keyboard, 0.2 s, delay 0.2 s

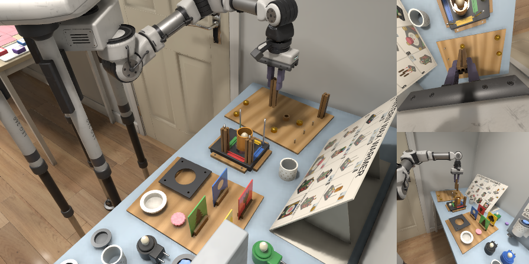R 194 540 807, 0 100 -1, -75 1 66, 19. Base. Camera 754, -6 66 75, 100 8 0

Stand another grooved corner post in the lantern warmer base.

> a34 r17 s7 q1 x19
